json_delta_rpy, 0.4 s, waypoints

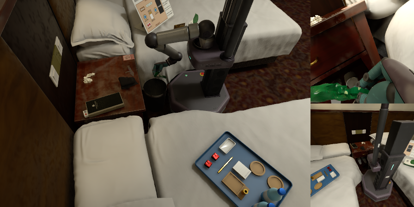R 382 -62 422, 47 71 -53, 83 -56 0, 0, tips 14 38 124, 25 47 125, 6 49 125, -10 43 56, -22 42 51. Base. Camera 476 1063 1546, -5 -59 -80, -100 10 -1

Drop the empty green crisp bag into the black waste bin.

{"arm": {"position": {"x": -0.9, "y": -0.6, "z": -78.5}, "rotation": {"roll": -0.2, "pitch": 0.1, "yaw": -0.1}, "thumb": {"thumb_x": 5.3, "thumb_y": 32.2, "thumb_z": -15.4}, "index": {"index_x": -6.9, "index_y": -14.4, "index_z": -7.2}, "middle": {"middle_x": -1.0, "middle_y": -14.4, "middle_z": -8.8}, "ring": {"ring_x": -0.1, "ring_y": 0.2, "ring_z": -0.4}, "little": {"little_x": 0.6, "little_y": -0.8, "little_z": 0.3}}, "base": {"forward": 0.1, "left": 0.0, "turn_left": 0.0}}
